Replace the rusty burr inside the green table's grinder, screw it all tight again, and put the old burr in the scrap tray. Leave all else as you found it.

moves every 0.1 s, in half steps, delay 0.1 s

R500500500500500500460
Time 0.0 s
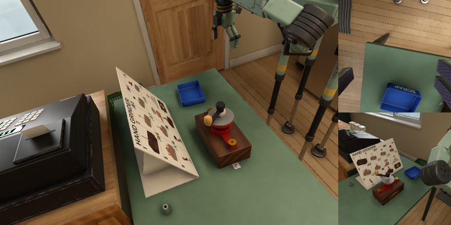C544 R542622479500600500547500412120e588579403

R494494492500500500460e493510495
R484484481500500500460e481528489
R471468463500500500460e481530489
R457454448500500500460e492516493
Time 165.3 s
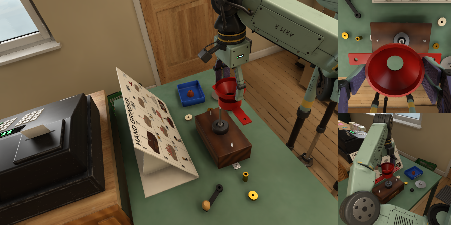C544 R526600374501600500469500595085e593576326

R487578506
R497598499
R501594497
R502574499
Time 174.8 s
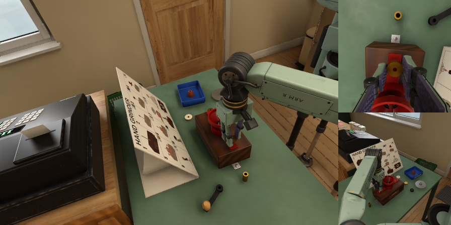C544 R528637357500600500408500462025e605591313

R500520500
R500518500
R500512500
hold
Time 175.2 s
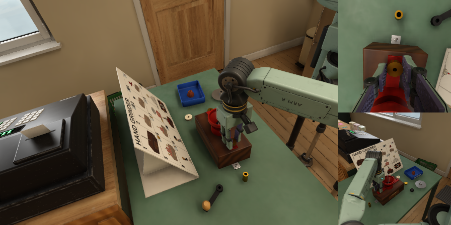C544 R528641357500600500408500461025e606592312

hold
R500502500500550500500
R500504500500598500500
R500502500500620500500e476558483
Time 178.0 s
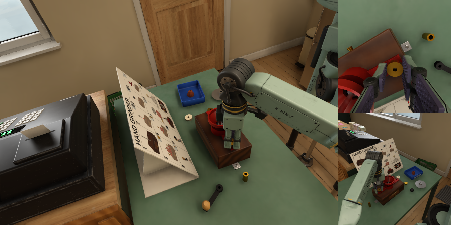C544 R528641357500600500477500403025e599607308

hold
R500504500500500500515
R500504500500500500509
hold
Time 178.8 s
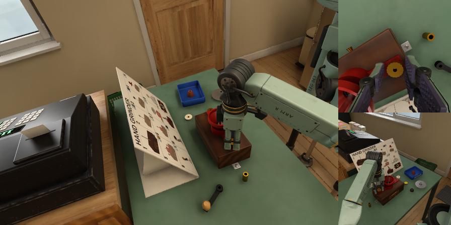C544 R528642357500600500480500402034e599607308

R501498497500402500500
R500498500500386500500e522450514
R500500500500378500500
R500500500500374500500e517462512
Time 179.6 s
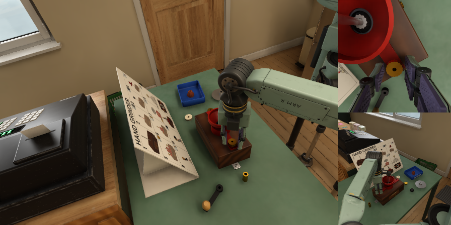C544 R528641356500600500599500485034e605593312

R500500500500378500500e500500500
R500498500500376500500e502500499
R500500500500374500500e500502500
R500500500500376500500e502502499
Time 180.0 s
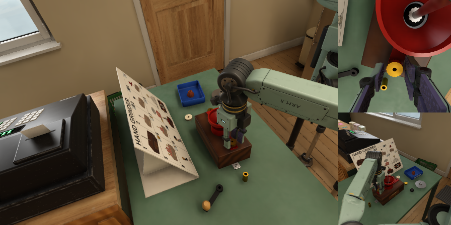C544 R528641357500600500574500568034e605594312

R500500500500376500500e502500499
R500500500500376500500e501502497
R500500500500374500500e502500499
R500500500500376500500e503496501
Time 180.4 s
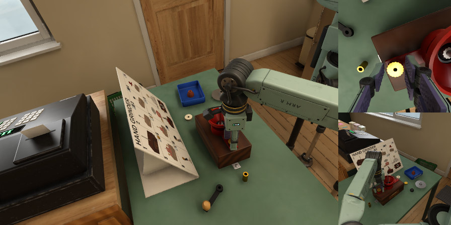C544 R528641357500600500494500600034e605594312

R500500500500376500500e503498501
R500500500500374500500e502500499
R500500500500378500500e502502499
R500500500500376500500e500500500
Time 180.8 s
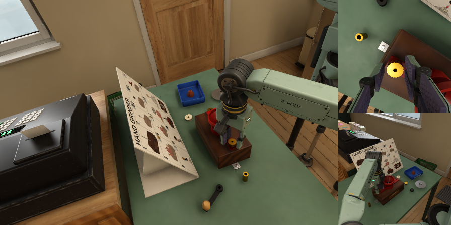C544 R528641356500600500418500557034e605593312

R501500502500376500500e502498499
R501500502500380500500e499502498
R501500502500392500500
R499500503500412500500e507476510
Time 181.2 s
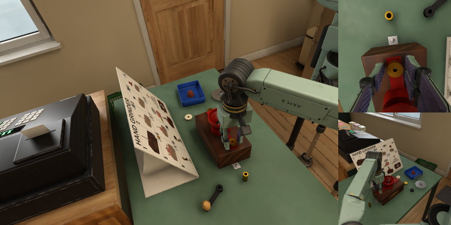C544 R528641357500600500403500474034e605593312

R498500501500446500500
R500500500500480500500
hold
hold
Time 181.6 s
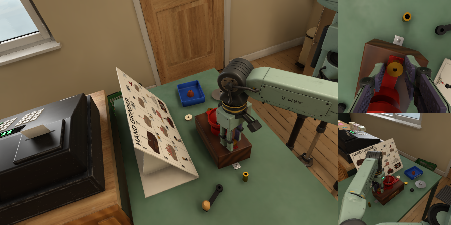C544 R528641357500600500417500444034e606590313

R500500500500500500466
hold
hold
hold
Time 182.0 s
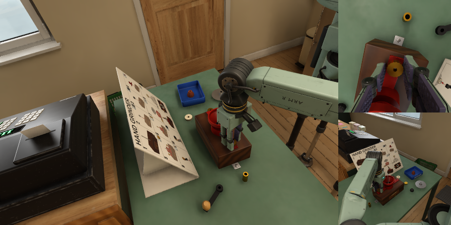C544 R528641357500600500417500444026e606590313

hold
hold
hold
hold
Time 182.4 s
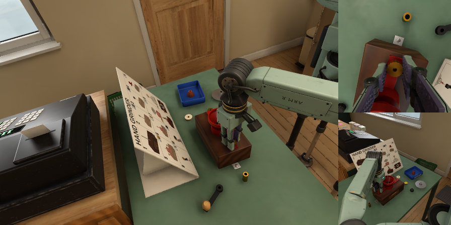C544 R528641357500600500417500444025e606590313

R500500500500506500500
R500500500500536500500
R500500500500570500500
R500500500500598500500
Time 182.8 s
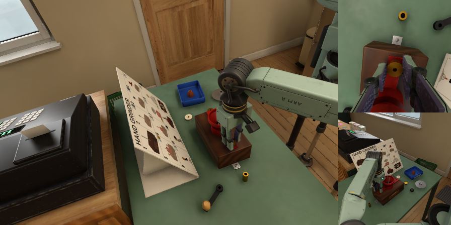C544 R528641357500600500409500459025e606591313

R500500500500614500500e478556482
R500500500500622500500
R500500500500622500500e488524495
R500500500500622500500e498500501
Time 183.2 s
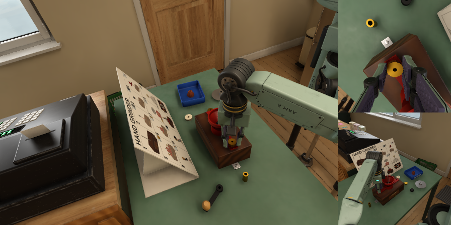C544 R528641357500600500408500539025e602601309

R500500500500622500500e500500500
R500500500500626500500e501496502
R500500500500626500500e498500501
R498500501500624500500e499494503
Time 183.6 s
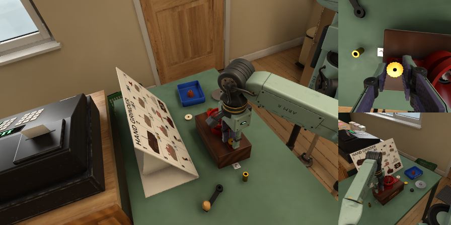C544 R528641357500600500472500596025e602602309

R498500501500626500500e497502499
R498500501500624500500e498500501
R500500500498622501500e501496502
R501500502498624501500e497504499
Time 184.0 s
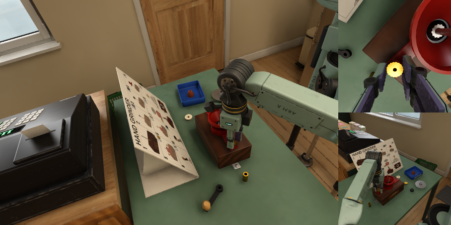C544 R528641357500600500557500582025e602602309

R501500502498626501500e497504499
R501500502500624500500e497506499
R501500502500626500500e503496501
R501500502500626500500e500500500
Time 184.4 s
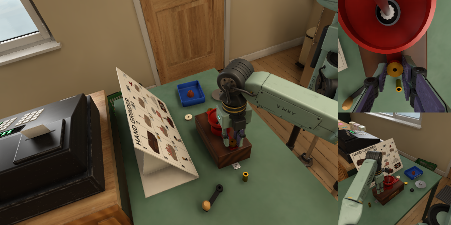C544 R528642357500600500600500507025e601602309

R501500502500624500500e502498499
R501500502500624500500e502500499
R501500502500624500500e500502500
R501500502500626500500e503498501
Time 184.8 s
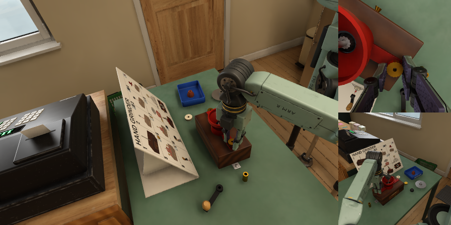C544 R528642357500600500568500426025e601602309

R501500502500622500500e499504498
R500500500500610500500
R500500500500590500500e493520495
R500500500500556500500
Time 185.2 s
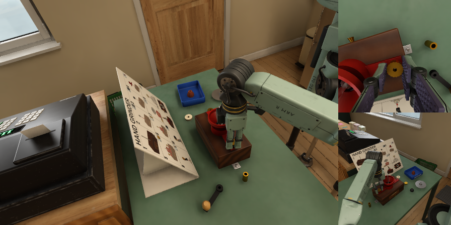C544 R528642357500600500492500400025e600604309

Re503496501
hold
hold
R500500500500500500514
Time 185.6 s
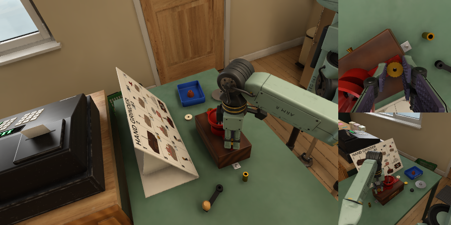C544 R528642357500600500476500403025e600604309

R500500500500500500509
hold
hold
R500500500500494500500
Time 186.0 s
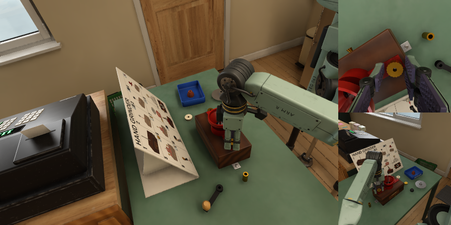C544 R528642357500600500476500403034e600604309

R500500500500464500500
R502500499500430500500
R501500497500402500500
R499500498500388500500e525446514
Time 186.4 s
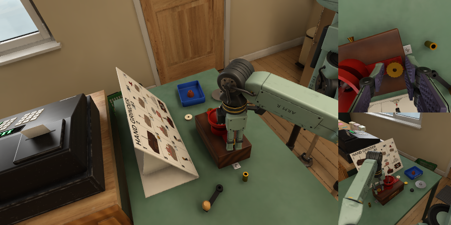C544 R528642357500600500511500401034e602602309

R500500500500380500500e518458514
R500498500501376502500e511478508
R500500500501376502500e504498500
R500500500500376500500e500498500
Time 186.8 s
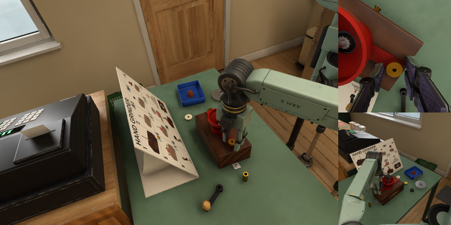C544 R528642357500600500583500444034e605594312

R500500500500376500500e497502499
R500500500500374500500e499502498
R500500500500376500500e502500499
R500500500500376500500e500502500
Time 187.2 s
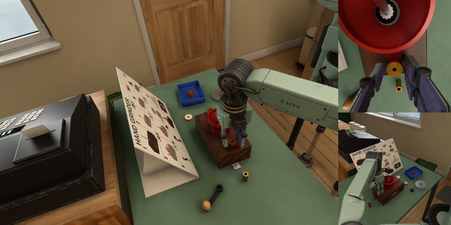C544 R528642357500600500596500529034e605594312

R499500498500376500500e502502499
R500500500501378502500e502500499
R500500500500376500500e501504497
R500500500500376500500e502500499
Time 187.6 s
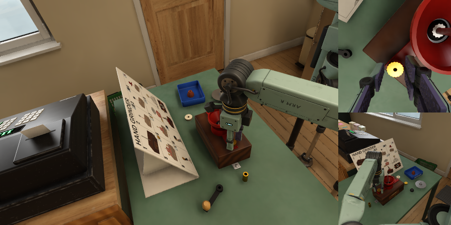C544 R528642357500600500537500593034e605594312

R500500500500376500500e503496501
R502498499500374500500e503496501
R500500500500376500500e503496501
R500500500500376500500e499504498
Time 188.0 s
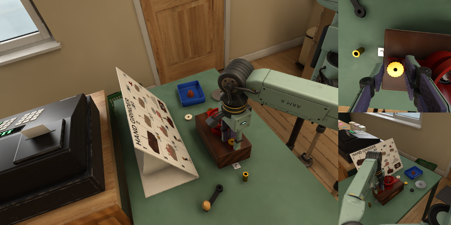C544 R528642356500600500451500587034e605593312

R501500502500376500500e499502498
R501500502500378500500e503496501
R500500500500374500500e500502500
R500500500500376500500e504490505
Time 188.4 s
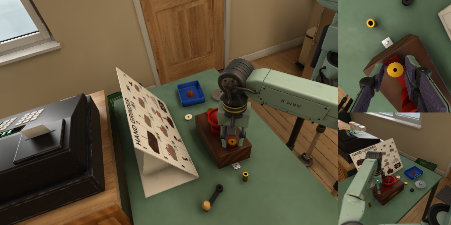C544 R528642357500600500401500517034e605593312

R498500501500390500500e504486505
R499500503500412500500e501494502
R499500503501448502500
R500500500500480500500
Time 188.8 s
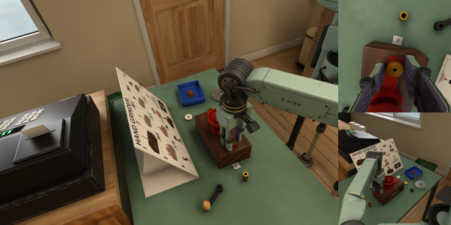C544 R528642357500600500415500447034e606592312

hold
hold
R500502500500502500466
hold
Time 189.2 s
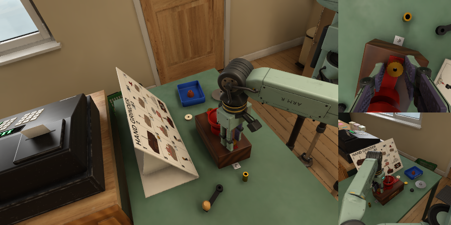C544 R528642357500600500417500444034e606591313

R500500500
hold
hold
hold
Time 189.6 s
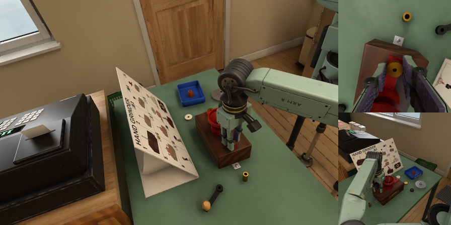C544 R528642357500600500417500444026e606591313

hold
hold
R500500500500504500500
R500500500500534500500e491522491
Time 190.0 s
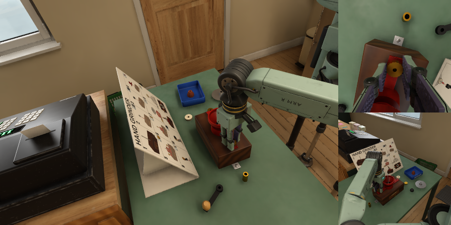C544 R528642357500600500417500445025e606591313

R500500500500570500500
R500500500500598500500
R500500500500614500500
R500500500500622500500e487534491
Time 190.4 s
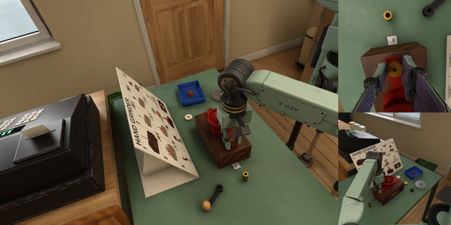C544 R528642357500600500400500495025e603598310

R500500500500624500500e491520495
R500500500500624500500e500500500
R500500500500624500500e500500500
R500500500500624500500e499496503
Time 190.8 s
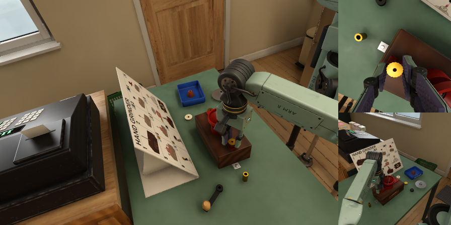C544 R528642357500600500433500575025e602602309

R500500500500624500500e501496502
R500500500500624500500e498500501
R500500500500624500500e498498501
R498500501500624500500e496502500
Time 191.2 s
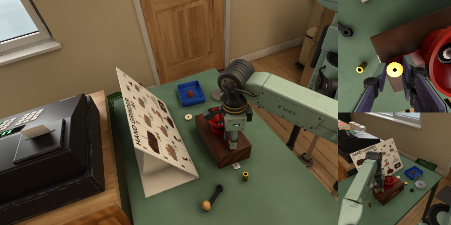C544 R528642357500600500517500599025e602602309

R498500501498622501500e498498501
R500500500498626501500e499496503
R500500500498622501500e500500500
R500500500498624501500e501496502
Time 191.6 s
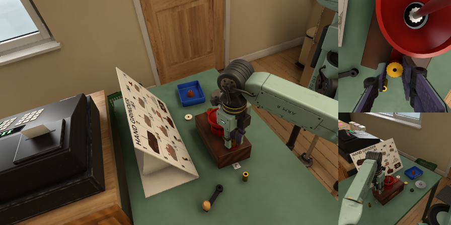C544 R528642357500600500587500549025e602602309

R499500503500624500500e497504499
R499500503500626500500e502500499
R501500502500624500500e502500499
R501500502500624500500e502500499
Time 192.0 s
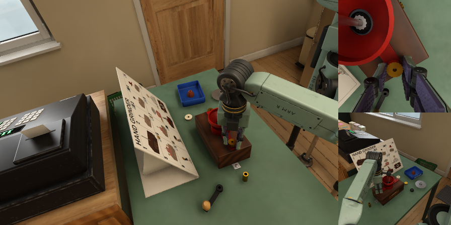C544 R528642357500600500593500463025e601602309

R501500502500624500500e499506498
R501500502500626500500e499504498
R501500502500622500500e502500499
R501500502500608500500e503496501
